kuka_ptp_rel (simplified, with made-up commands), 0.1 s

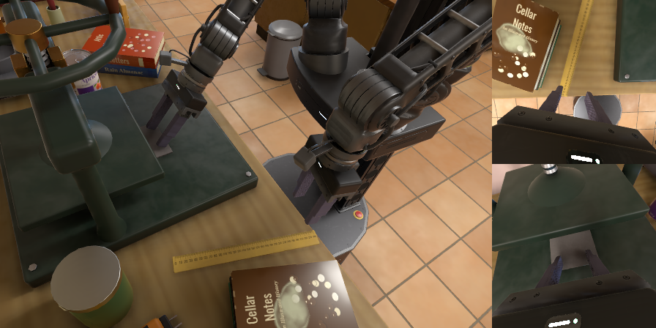R joints -48 44 -29 100 -39 15 54, 644 14 61, 61 7 -79, 11 -99 0, 54. L joints -33 3 -49 115 -18 53 -14, 436 341 107, 10 -2 -100, -14 -99 0, 52. Torso joints 557. Camera 735 571 637, -34 -53 -78, -90 42 10

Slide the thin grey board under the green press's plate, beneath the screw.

R: PTP_REL {A1 -3.29, A2 1.93, A3 -4.46, A4 0.92, A5 -0.46, A6 -4.07, A7 3.09}
L: PTP_REL {A1 2.09, A2 1.30, A3 -0.85, A4 1.49, A5 1.90, A6 -3.60, A7 -3.89}
